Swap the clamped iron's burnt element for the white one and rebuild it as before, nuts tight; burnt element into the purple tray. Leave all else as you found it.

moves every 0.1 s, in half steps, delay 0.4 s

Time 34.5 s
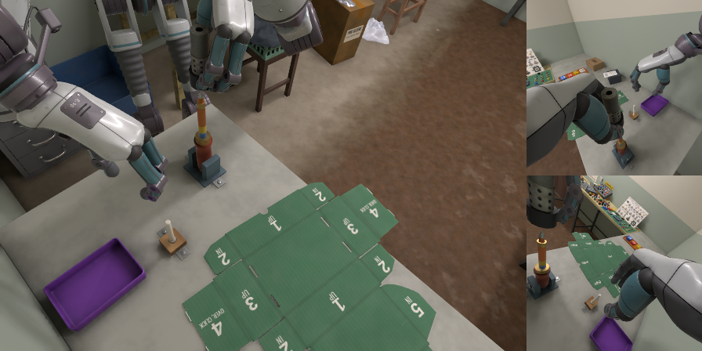C556 R460615324505600498593494464050t521523653i530593655m506593654e378639392 L486597368464591478459506591033t522472653i530417654m505419654e541636465

L552594508
L544600508t502471492
L538604506
L532606506
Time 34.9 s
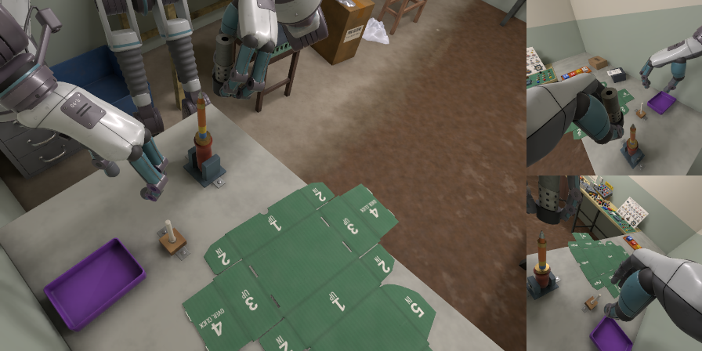C556 R461615324505600498593494464050t521523653i530593655m506593654e378639392 L497607370464591479459505591033t522472653i530417654m505419654e546640479

L528606505e497516581
L522608505
L516610503
L510608503
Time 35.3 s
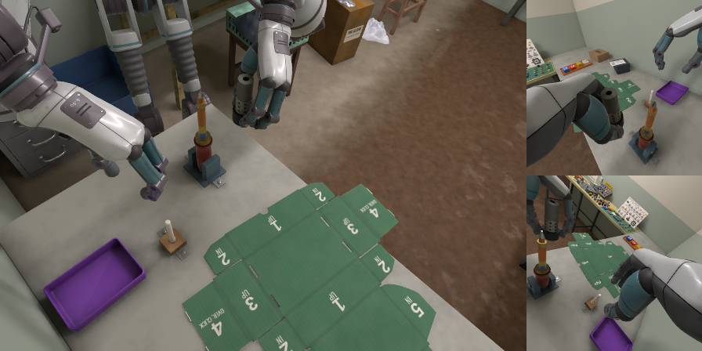C556 R461615324505600498593494464050t521523653i530593655m506593654e378639392 L505625371464591479460505591033t522472653i530417654m505419654e546644493

L506600502
L502588501
L500566500
L500544500
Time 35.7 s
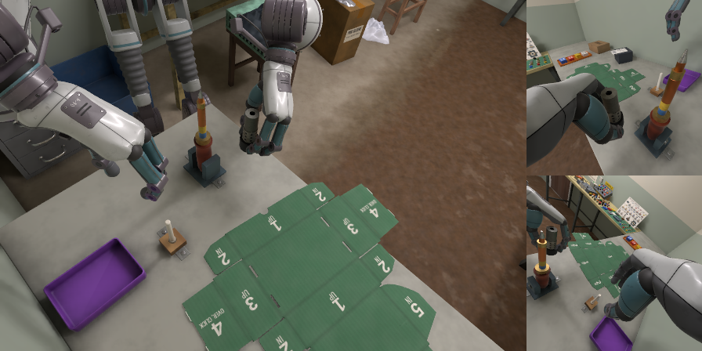C556 R461615324505600498593494464050t521523653i530593655m506593654e378639392 L509650371464591479460505591033t522472653i530417654m505419654e543648511

L499520502
L499508502
hold
hold
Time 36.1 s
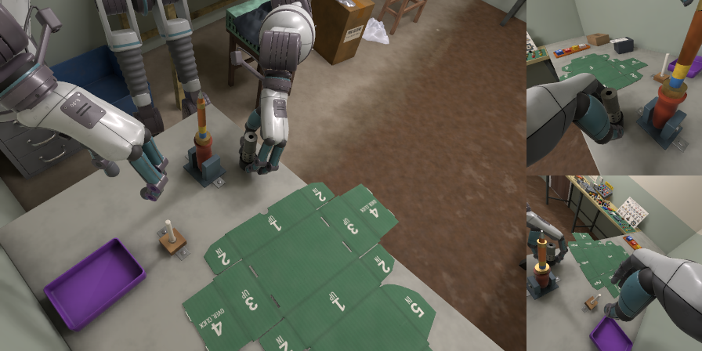C556 R461615324505600498593494464050t521523653i530593655m506593654e378639392 L509663371464591479459505591033t522472653i530417654m505419654e540650516

L500500500
L500502500
L500504500
L500504500
L500504500
L500504500
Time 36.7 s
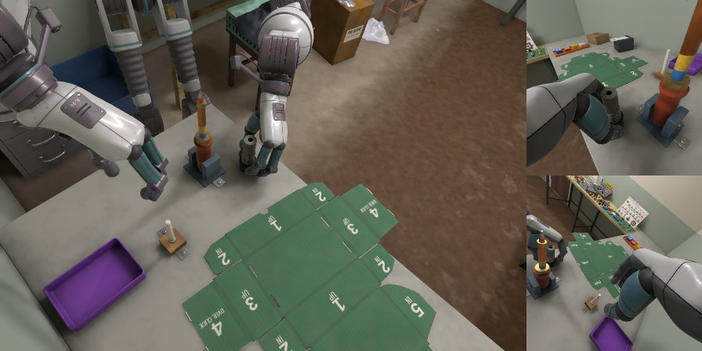C556 R461615324505600498593494464050t521523653i530593655m506593654e378639392 L509665371464591478459506591033t522472653i530417654m505419654e539650517

L500504500
L500506500
L500498500t501471492m501509497
hold
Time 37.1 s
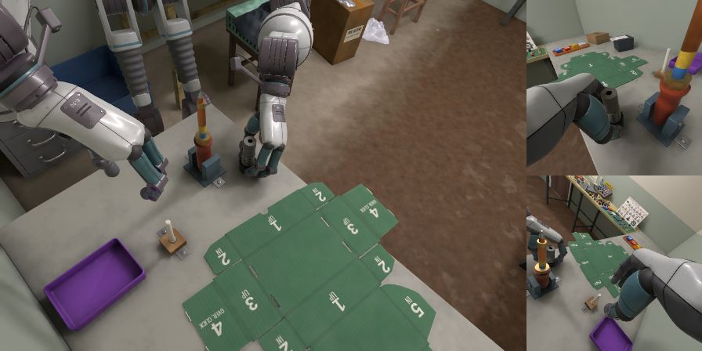C556 R461615324505600498593494464050t521523653i530593655m506593654e378639392 L509667371464591478459506591033t522472653i530417654m505419654e539650517

hold
hold
hold
hold
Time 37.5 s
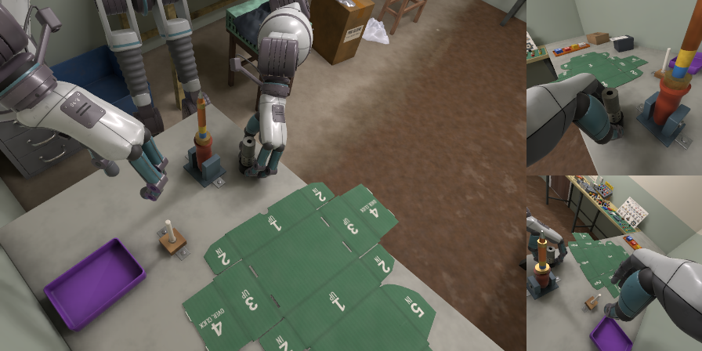C556 R460615324505600498593494464050t521523653i530593655m506593654e378639392 L509667371464591478459506591033t522472653i530417654m505419654e539650517

L500500500t501485497i500509498m501505498
Lt501500500i500501500m500501500
Lt500501500i500499500m500499500
hold
L500500500500498500500t500499500i500499500m500498500
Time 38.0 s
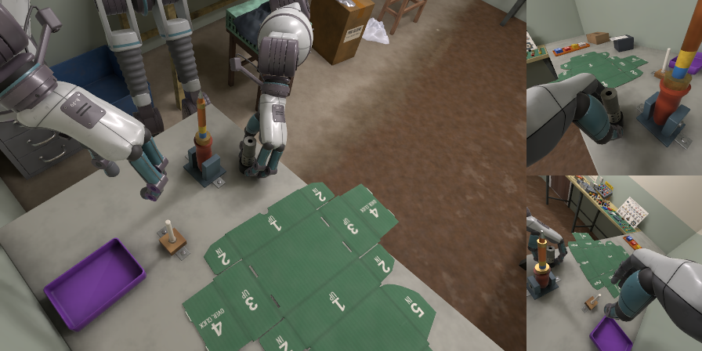C556 R461615324505600498593494464050t521523653i530593655m506593654e378639392 L509667371464591478459506591034t521472653i530417654m506419654e539650517

L502498501t500500499i500499500
L505488504t500504500i500495500m500494500
L511474506t500507500i500490500m500489500
L518450510t500507500i500490500m500488500
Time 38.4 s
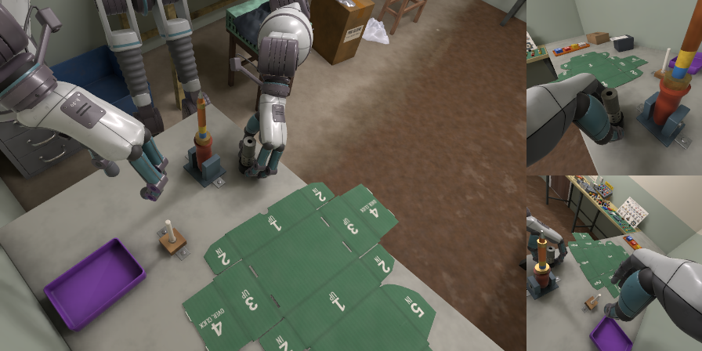C556 R461615324505600498593494464050t521523653i530593655m506593654e378639392 L509667371464591478459506591038t521475653i530415655m506417654e539650517

L523432514501500498500t500503500i500494500
L517414507501502496500
L506408495502506492500
L486402477504510487500
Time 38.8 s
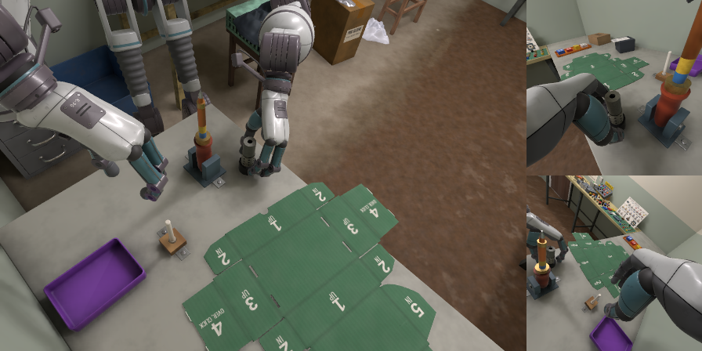C556 R461615324505600498593494464050t521523653i530593655m506593654e378639392 L511662373465591478458506591053t521480653i530406655m505407654e541649517

L469404465506514481500
L453406462507516479500
L445406468507518477500
L435410481508520473500
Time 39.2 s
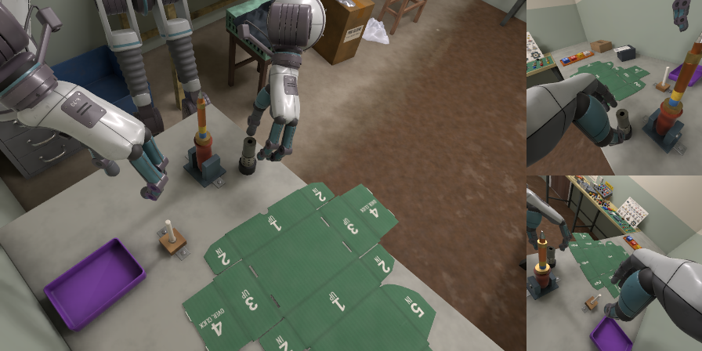C556 R461615324505600498593494464050t521523653i530593655m506593654e378639392 L513646373468592479461507592056t521481653i530404655m505404654e545647513

L428416494509522471500
L429430507508520473500e504454396
L437444514507518477500
L451462516505512483500
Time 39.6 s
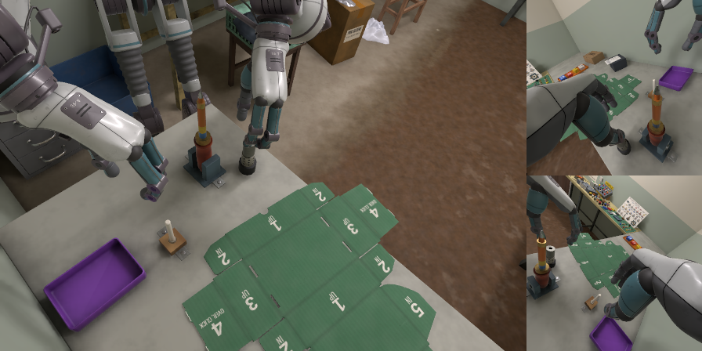C556 R461615324505600498593495464050t521523653i530593655m506593654e378639392 L505627367481597486472508596056t521481653i530404655m505404654e549641490

L467474512506508489500
L483488507504504495500
hold
hold
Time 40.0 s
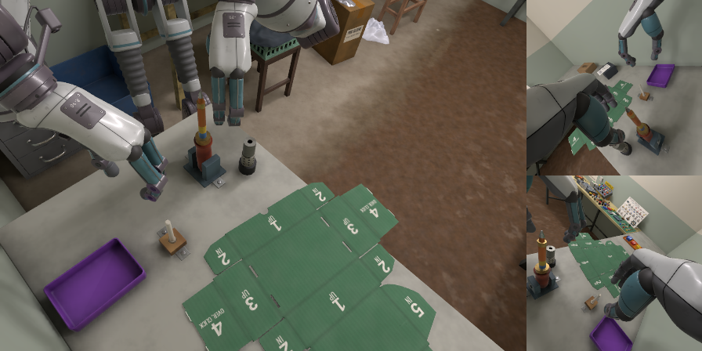C556 R460615324505600498593495464050t521523653i530593655m506593654e378639392 L492614368498600493487507599056t521481653i530404655m505404654e550632469

hold
L492510499t501496500i500502500m500501500
L482522498t501493500i500505500m500505500
L473534498i500505500
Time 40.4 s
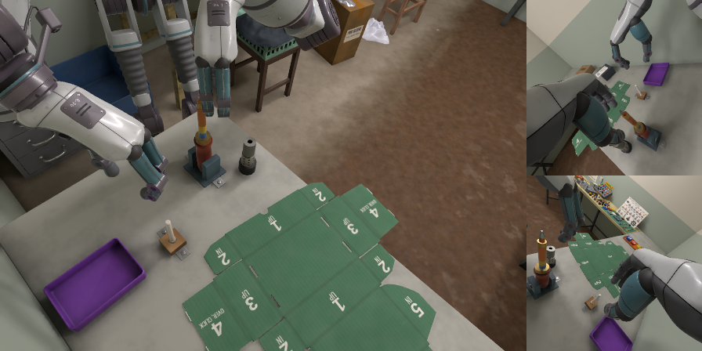C556 R461615324505600498593494464050t521523653i530593655m506593654e378639392 L489612370501600495489506599056t521481653i530404655m505404654e549630463

L471538497t500495500i500505500m500505500
L478538497t500496500i500505500m500505500
L487534500i500505500m500505500
L496518499t500497500i500505500m500505500
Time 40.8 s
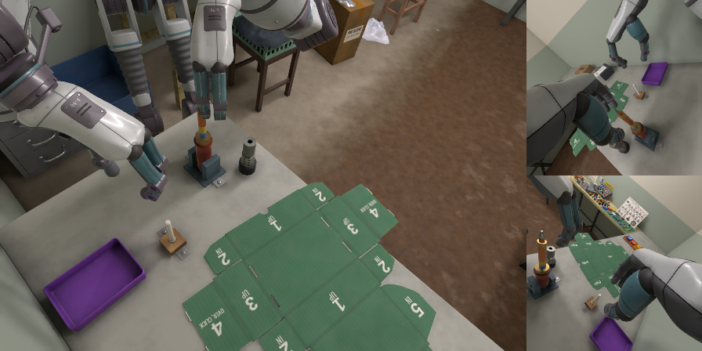C556 R461615324505600498593494464050t521523653i530593655m506593654e378639392 L486615370501600495489505599049t522476653i530407655m506406654e548631464

L500508500t500496500i500505500m500505500
L500500500i500505500m500505500
Lt499496500i500505500m500505500
Lt499496500i500505500m500505500
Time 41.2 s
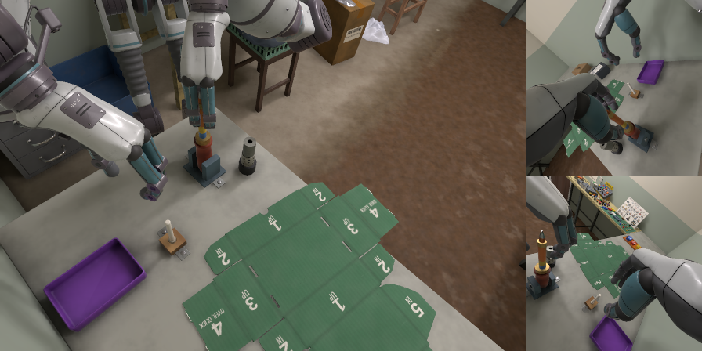C556 R461615324505600498593494464050t521523653i530593655m506593654e378639392 L482622369501600495489505599037t522472653i530414655m506413654e545634466

Lt500496500i500505500m500505500
Lt500495500i500506500m500505500
Lt500495500i500506500m500505500
Lt500495500i500506500m500505500
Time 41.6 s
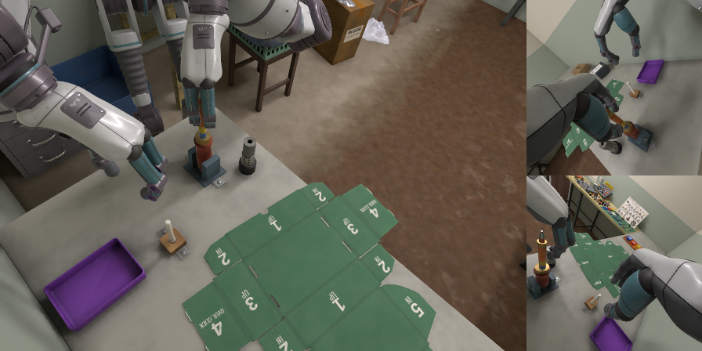C556 R461615324505600498593494464050t521523653i530593655m506593654e378639392 L482622369501600495489505599028t521468653i530419655m506419654e545634467

Lt500495500i500505500m500505500
Lt500495500m500505500
Lt500495500
Lt500497500
